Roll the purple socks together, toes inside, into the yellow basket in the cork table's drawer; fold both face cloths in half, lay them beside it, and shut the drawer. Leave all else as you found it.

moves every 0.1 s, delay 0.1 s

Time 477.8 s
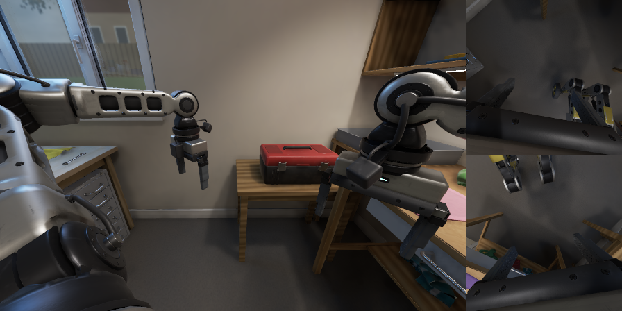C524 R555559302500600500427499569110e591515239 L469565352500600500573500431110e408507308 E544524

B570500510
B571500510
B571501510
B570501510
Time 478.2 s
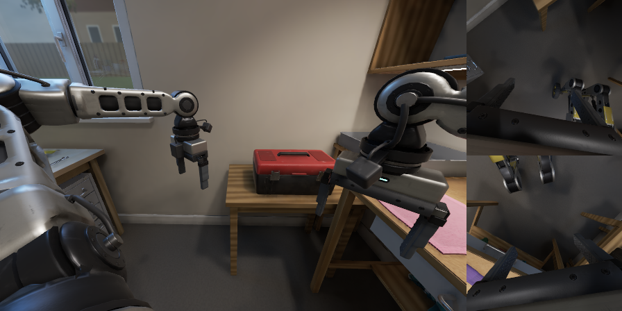C524 R555559302499600500427499569110e591515239 L469565352500600500573500431110e408507308 E544524

B568501510
B565500509
B561500508
B556500508
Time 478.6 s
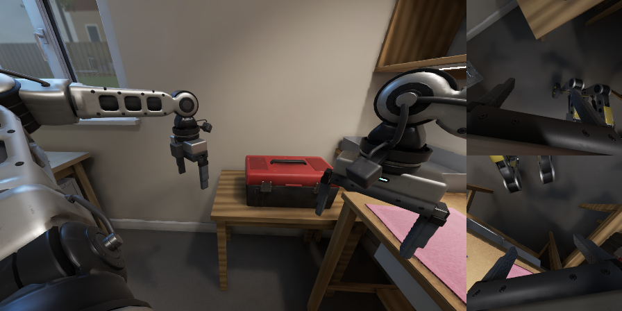C524 R555559302499600500427499569110e593515242 L469565352500600500573500431110e410507310 E544524

B549501507
B542501506
B535500505
B527500504
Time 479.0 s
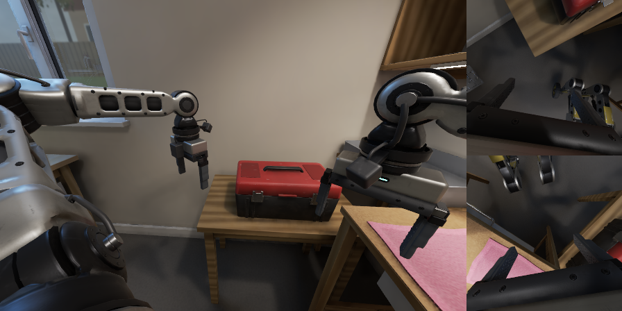C524 R555559302499600500427500569110e593515242 L469565352500600500573500431110e410507310 E544524

B518500503
B509500501
B502500497
B501500490
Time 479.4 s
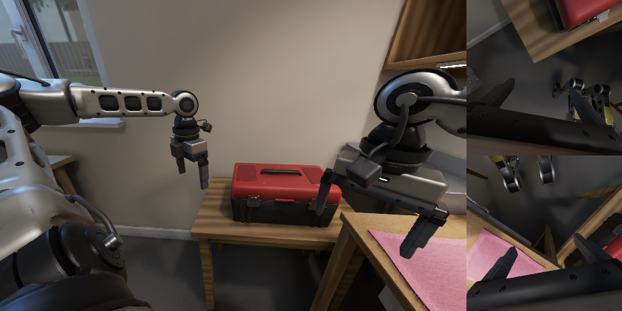C524 R555559302499600500427500569110e593515242 L469565352500600500573500431110e410507310 E544524

B503500480
B505500470
L501500500 B506500460
L501500500 B508500452
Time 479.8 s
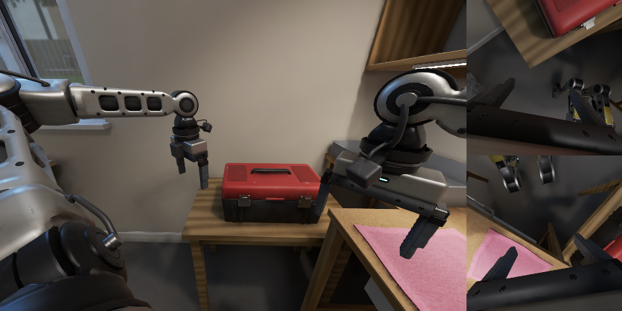C524 R555559302500600500427500569110e593515243 L469565352500600500573500431110e409507309 E544524

R501500500 B509499444
B510499437
R501500499 L501500500 B511499431
L501500500 B512500426
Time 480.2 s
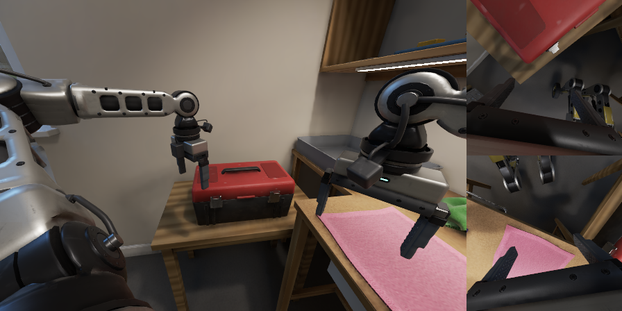C524 R555559302500600500427499569110e593515244 L469565352500600500573500431110e408507308 E544524

B512499422
B512499419
B512499418
B513499418
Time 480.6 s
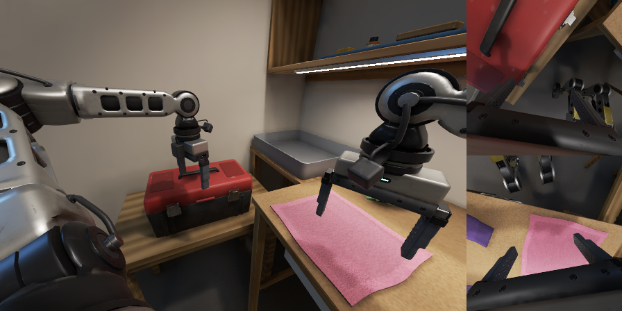C524 R555559302499600500427499569110e592515244 L470565352500600500573500431110e407507308 E544524

B513499419
B512499422
B511499426
B510499431
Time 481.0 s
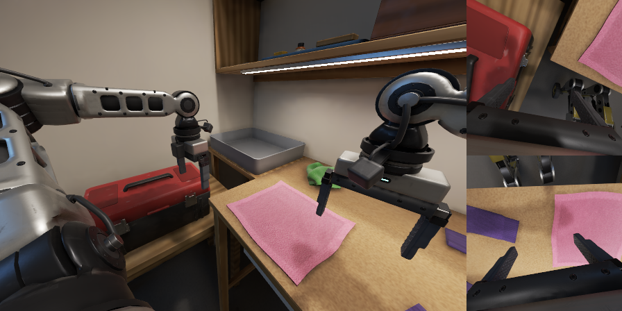C524 R555559302499600500427499569110e593515244 L470565352500600500573500431110e408507308 E544524

B510500437
B509500445
B507500453
B506499461
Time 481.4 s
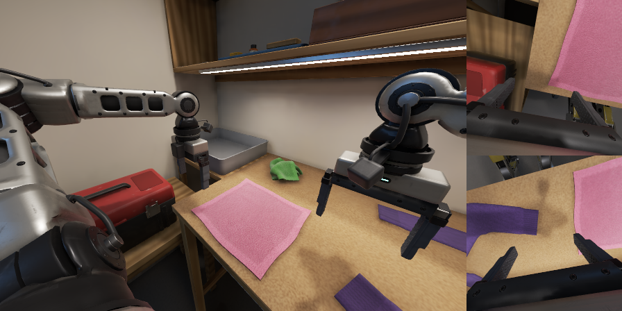C524 R555559302499600500427499569110e593515243 L470565352500600500573500431110e409507309 E544524

R499500500 L499499500 B504500470
L499500500 B503500480
B501500491
L499500500
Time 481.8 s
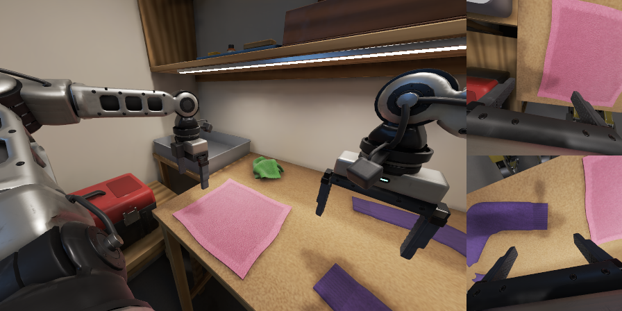C524 R555559302499600500427499569110e593515242 L469565352500600500573500431110e410507310 E544524

hold
hold
hold
hold
E488506
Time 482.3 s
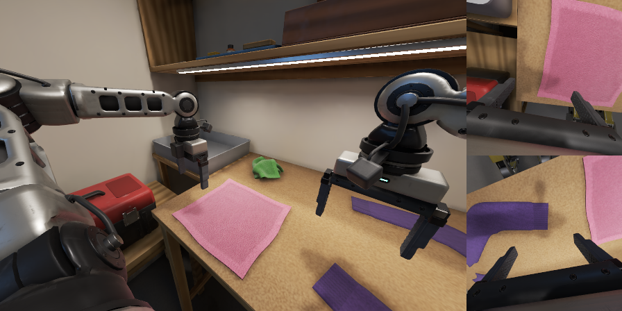C524 R555559302499600500427499569110e593515242 L469565352500600500573500431110e410507310 E544524

E462520
E428538
E397555
E379564
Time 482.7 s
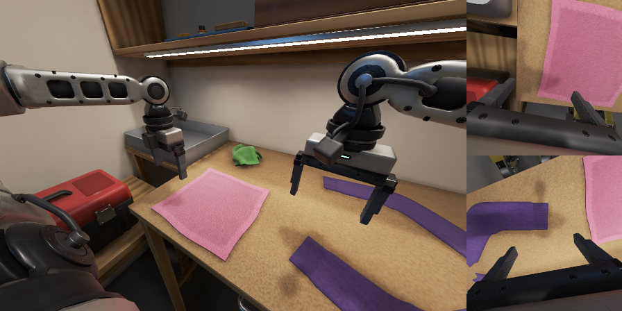C529 R541557311499600500416499554110e590513258 L448563344500600500584500446110e397505293 E534529

E378565
E395556
E427539
hold
